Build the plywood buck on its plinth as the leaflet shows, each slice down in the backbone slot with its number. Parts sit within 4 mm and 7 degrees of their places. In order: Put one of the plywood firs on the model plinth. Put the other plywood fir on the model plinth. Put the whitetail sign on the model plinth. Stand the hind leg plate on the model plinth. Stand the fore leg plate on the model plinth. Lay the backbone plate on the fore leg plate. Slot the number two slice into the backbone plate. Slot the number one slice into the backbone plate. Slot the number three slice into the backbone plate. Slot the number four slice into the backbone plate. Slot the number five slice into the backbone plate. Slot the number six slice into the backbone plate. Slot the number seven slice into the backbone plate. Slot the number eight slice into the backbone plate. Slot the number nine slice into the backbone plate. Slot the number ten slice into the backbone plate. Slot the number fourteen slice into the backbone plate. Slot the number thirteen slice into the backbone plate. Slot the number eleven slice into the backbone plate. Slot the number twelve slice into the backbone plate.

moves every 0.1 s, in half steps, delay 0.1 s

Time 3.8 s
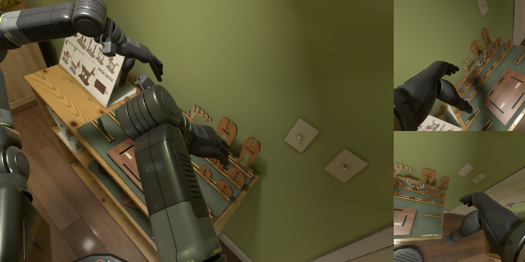C550 R516614324501600500592499540096t515488623i521606624m504606625r487607622l472604602e515584240 L476620396501600499408501460096t515512623i521394624m504394625r487393622l472396602e379598386

R501462498e494460502 L501462498e498456499
R501458498e494458502 L501458498501500502500e499454498
R501456498e495458504 L501456498e499452498
R501460498e497460503 L501458498e499456498
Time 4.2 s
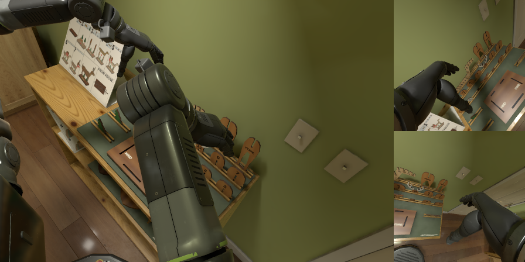C550 R516605325500600500592500540096t515488623i521606624m504606625r487607622l472604602e514576239 L476612396500600500408500460096t515512623i521394624m504394625r487393622l472396602e378587385

R501464498e497462503 L501462498e498460501
R501472498e501466502 L501472498e497468503
R501482498e501478504 L501484498e497480503
hold
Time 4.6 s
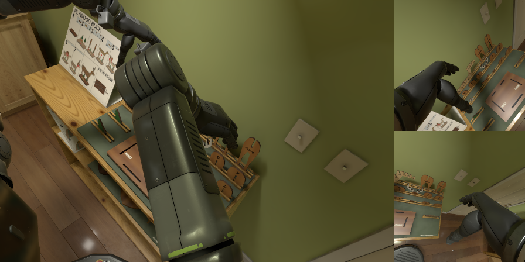C550 R517599325500600500592500540096t515488623i521606624m504606625r487607622l472604602e514568239 L476605396500600500408500460096t515512623i521394624m504394625r487393622l472396602e378578385

hold
hold
hold
hold
